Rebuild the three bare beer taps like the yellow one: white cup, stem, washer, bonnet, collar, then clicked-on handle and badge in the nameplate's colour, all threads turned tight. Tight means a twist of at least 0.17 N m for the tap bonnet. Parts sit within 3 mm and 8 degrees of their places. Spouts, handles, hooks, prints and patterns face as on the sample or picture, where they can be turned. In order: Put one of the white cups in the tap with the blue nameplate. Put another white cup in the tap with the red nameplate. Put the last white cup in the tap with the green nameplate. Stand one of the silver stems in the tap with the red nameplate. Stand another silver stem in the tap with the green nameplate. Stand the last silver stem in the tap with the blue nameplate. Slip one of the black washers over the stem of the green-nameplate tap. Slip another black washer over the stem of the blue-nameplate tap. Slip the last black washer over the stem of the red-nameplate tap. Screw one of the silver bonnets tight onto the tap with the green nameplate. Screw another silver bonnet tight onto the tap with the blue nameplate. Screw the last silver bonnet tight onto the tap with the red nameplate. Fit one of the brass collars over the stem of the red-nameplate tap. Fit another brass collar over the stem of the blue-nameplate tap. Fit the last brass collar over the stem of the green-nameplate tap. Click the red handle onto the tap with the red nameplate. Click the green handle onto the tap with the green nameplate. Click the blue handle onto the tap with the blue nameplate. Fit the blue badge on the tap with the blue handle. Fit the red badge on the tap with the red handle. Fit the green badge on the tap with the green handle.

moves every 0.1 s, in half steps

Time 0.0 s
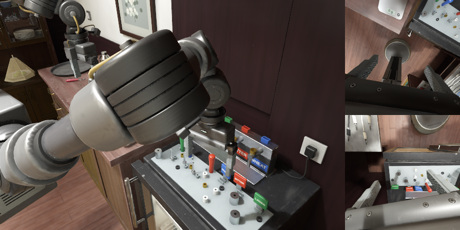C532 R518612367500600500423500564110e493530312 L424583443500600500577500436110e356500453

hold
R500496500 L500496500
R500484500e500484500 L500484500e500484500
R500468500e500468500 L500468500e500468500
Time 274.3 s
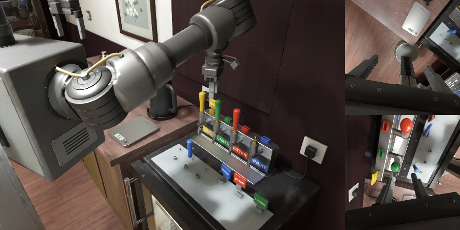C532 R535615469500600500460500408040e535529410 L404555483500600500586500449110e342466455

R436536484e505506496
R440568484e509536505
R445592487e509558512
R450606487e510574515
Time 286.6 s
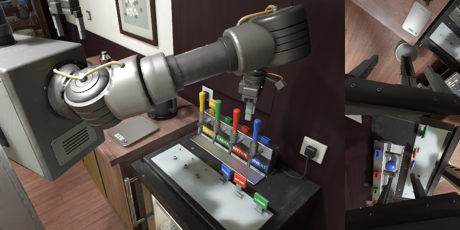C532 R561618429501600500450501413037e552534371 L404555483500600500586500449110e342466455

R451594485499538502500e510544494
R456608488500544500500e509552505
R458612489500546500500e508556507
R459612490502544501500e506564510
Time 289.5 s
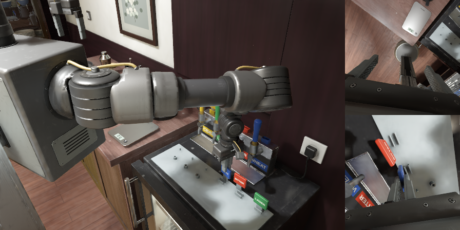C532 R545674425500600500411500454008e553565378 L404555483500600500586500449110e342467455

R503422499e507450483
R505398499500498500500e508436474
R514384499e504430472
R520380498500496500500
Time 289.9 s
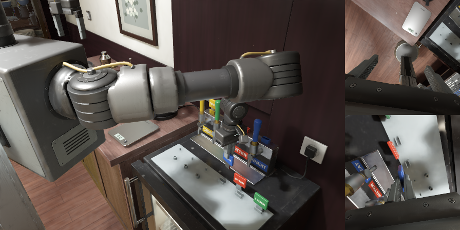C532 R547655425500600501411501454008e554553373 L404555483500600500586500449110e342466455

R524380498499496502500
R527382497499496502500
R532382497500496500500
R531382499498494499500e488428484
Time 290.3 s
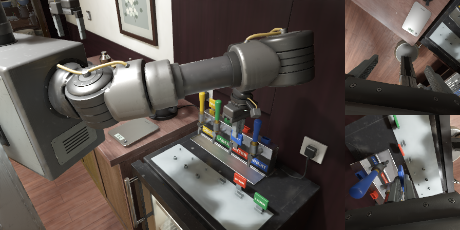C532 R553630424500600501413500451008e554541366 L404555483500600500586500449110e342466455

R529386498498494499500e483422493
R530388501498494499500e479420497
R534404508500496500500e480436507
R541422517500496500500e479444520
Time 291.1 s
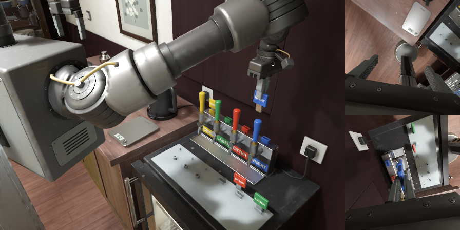C532 R571598431500600500416500445008e546519377 L404555483500600500586500449110e342466455

R564510549500496500500
R558524543501496498500
R546542533
R534558524499498497500
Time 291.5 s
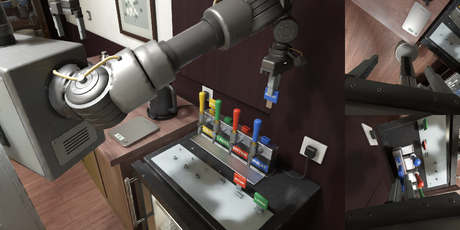C532 R583602440500600500418500443008e543524393 L404555483500600500586500449110e342466455

R523582516498498499500
R514598508500496500500
R507608504
R502608501501498498500e516576500
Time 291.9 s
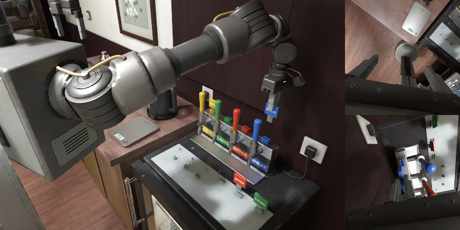C532 R587621443499600500419499441008e544537399 L404555483500600500586500449110e342466455

R498590499501498498500
R499562497
R500530500
hold
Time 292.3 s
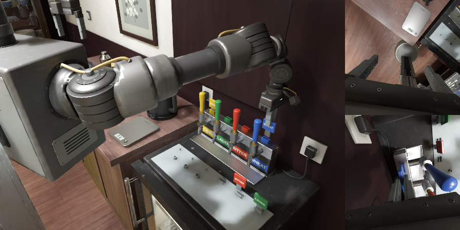C532 R587635443500600500420500441008e546547399 L404555483500600500586500449110e342466455

R497498501
hold
hold
R500504500
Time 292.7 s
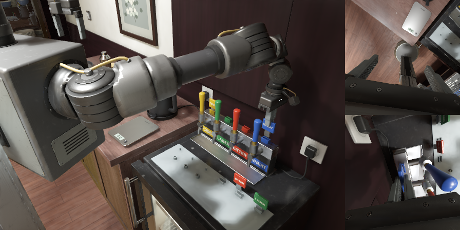C532 R587635443500600500420500441008e546547399 L404555483500600500586500449110e342466455

R500508500
R500510500
R499508502
R497510501
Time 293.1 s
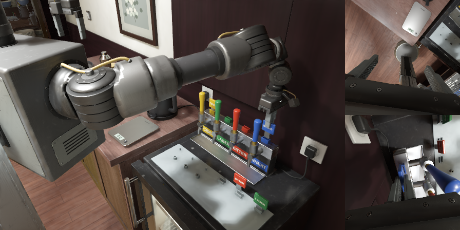C532 R587637443500600500420500441008e546548399 L404555483500600500586500449110e342466455

R498510499
R501510498
R500510500
R500510500
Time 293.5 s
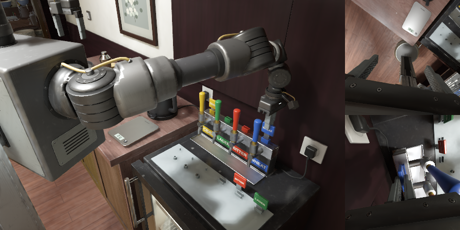C532 R587640443500600500420500441008e546550399 L404555483500600500586500449110e342466455

R500510500
R500510500
R500510500e501520503
R500510500
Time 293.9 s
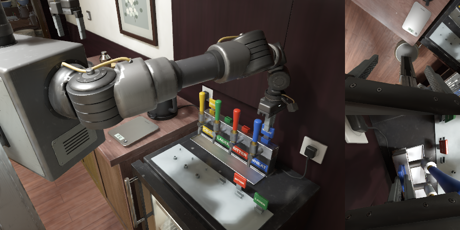C532 R587642443500600500420500441008e546552400 L404555483500600500586500449110e342466455

R501510498
hold
hold
R498504499500500500519
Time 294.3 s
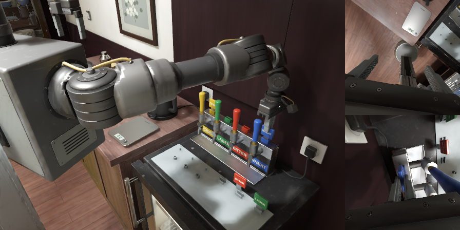C532 R587643443500600500420500441008e546554400 L404555483500600500586500449110e342466455

hold
hold
hold
hold
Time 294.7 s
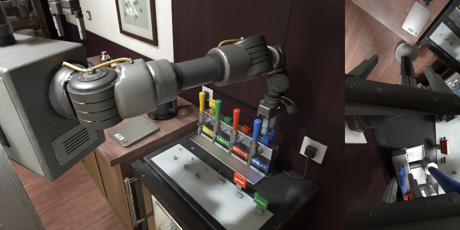C532 R587643443500600500420500441027e546554400 L404555483500600500586500449110e342466455

R500498500
R500486500
R500468500
R498442499
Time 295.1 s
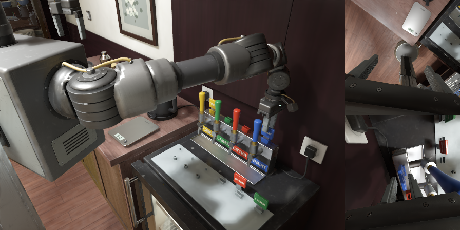C532 R587640443500600500420500441027e546552399 L404555483500600500586500449110e342466455

R497422498
R491414492500498500500
R481418485
R467434477
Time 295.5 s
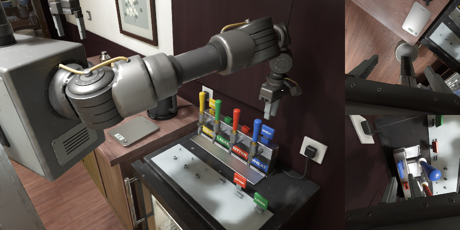C532 R585624442500600501420501440027e547541394 L404555483500600500586500449110e342466455

R456450468500498500500e515454435
R444468456499496502500e514460423
R432484447499496502500e516474417
R426502441e513482417
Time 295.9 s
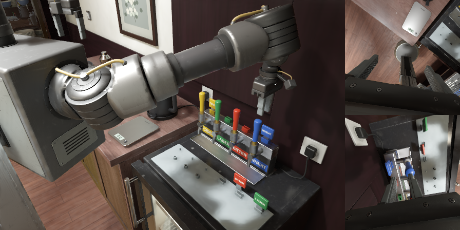C532 R574616433500600500421500438027e550534378 L404555483500600500586500449110e342466455

R425516438500496500500e512496419
R432532438e511514428
R448546442499498502500e511526441
R464564449499498502500
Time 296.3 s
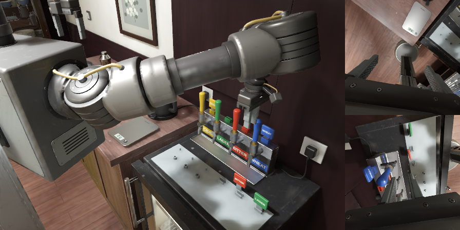C532 R560622421501600500423501437027e553535363 L404555483500600500586500449110e342466455

R477582459499496502500
R486600469499496502500
R490612478499496502500e508564498
R494614487502496501500e506570506
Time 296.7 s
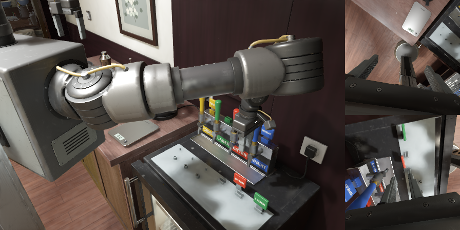C532 R556642414500600500424500435027e555546359 L404555483500600500586500449110e342466455

R497614494e506570513
R500598500e502558517
R500576500
R499544502
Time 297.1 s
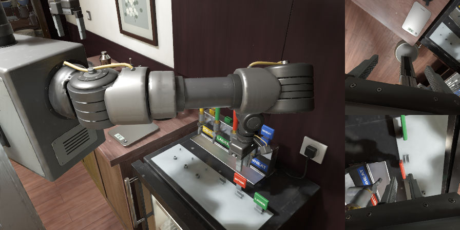C532 R556663413500600500425500434027e555558362 L404555483500600500586500449110e342466455

R499518502
R500502500500498500500
R500498500
hold
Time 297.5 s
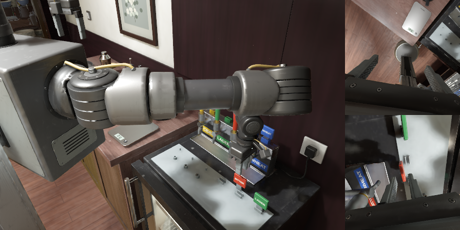C532 R556665413500600500426500433027e555559363 L404555483500600500586500449110e342466455

R500504500
R500520500500502500500
R500538500500506500500
R498544499
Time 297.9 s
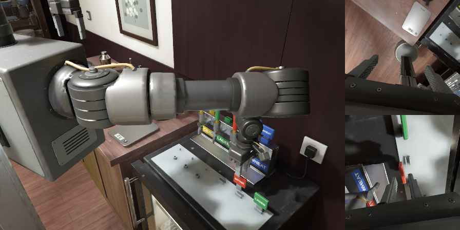C532 R556669413499600500424500435027e555562364 L404555483500600500586500449110e342466455

R500538500
R500528500
R498520499
hold
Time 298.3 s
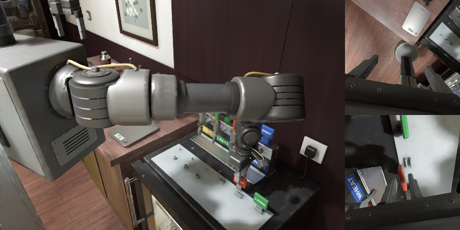C532 R556676413500600500424500435027e554565366 L404555483500600500586500449110e342466455

hold
hold
R500500500500500500479
hold
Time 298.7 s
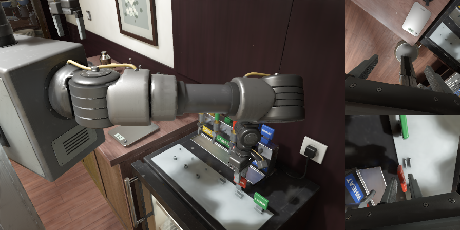C532 R556676413500600500424500435020e554566366 L404555483500600500586500449110e342466455

hold
hold
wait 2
R499488502
R499466502
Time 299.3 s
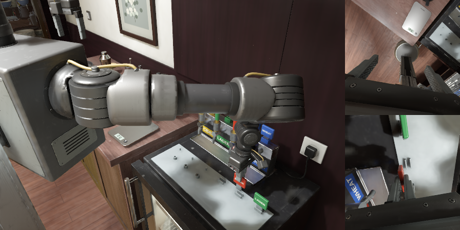C532 R556675413500600500424500435008e554565366 L404555483500600500586500449110e342466455

R498436503
R496406511e505450484
R491388523e502442492
R488382537498502499500e500440507
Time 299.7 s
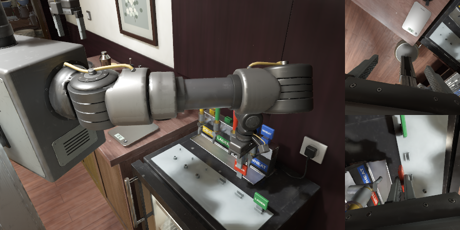C532 R555658415500600501424500435008e555556363 L404555483500600500586500449110e342467455

R485384547e498442520
R482386555e495440529
R481386556500502500500e490436538
R481388556e484422544
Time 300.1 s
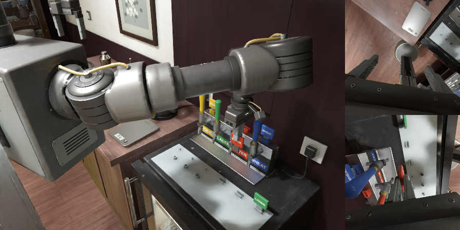C532 R552634426500600501423500436008e554544368 L404555483500600500586500449110e342467455

R481388554e476410549
R481390554500502500500e470412548
R487396555e466418547
R499410555499502502500e466432547
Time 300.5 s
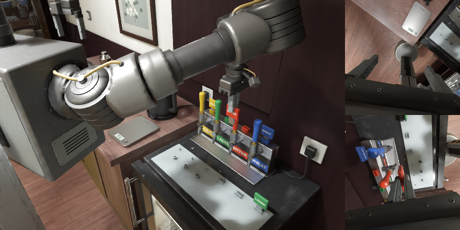C532 R548611437500600501422501437008e548526378 L404555483500600500586500449110e342466455

R515428555500502500500
R530446556500502500500
R546464557
R562480557500502500500
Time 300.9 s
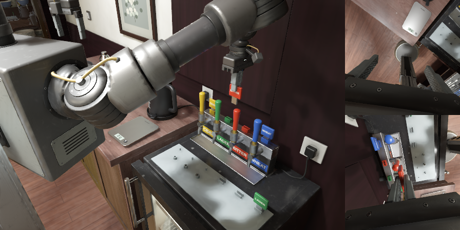C532 R554598448500600500421500438008e542518389 L404555483500600500586500449110e342466455

R567498555
R565514551
R556530544
R546546533499502497500
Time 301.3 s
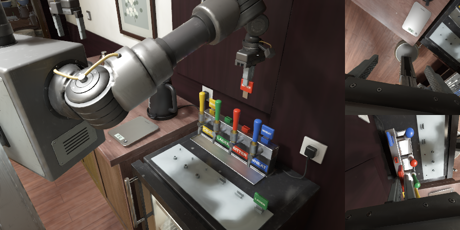C532 R567600459499600500421500439008e536523405 L404555483500600500586500449110e342466455

R534566522
R523590513
R512606507
R505614503500502500500
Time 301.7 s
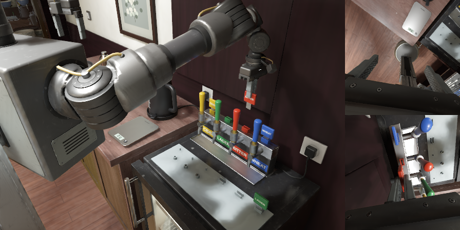C532 R572618463500600500420500440008e536536413 L404555483500600500586500449110e342466455

R500602500
R500580500
R500548500
R498518499
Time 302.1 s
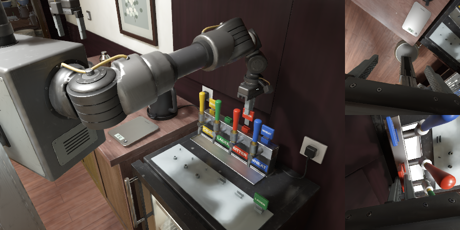C532 R572635463500600499420499440008e537547414 L404555483500600500586500449110e342466455

hold
hold
hold
R500502500
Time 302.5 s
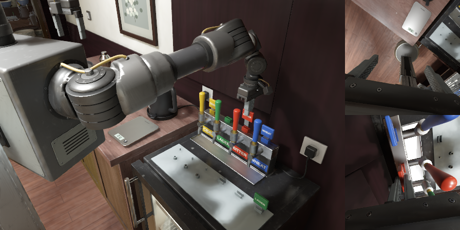C532 R572635463500600500420500440008e537547414 L404555483500600500586500449110e342466455

R500508500
R500510500
R500510500
R500508500
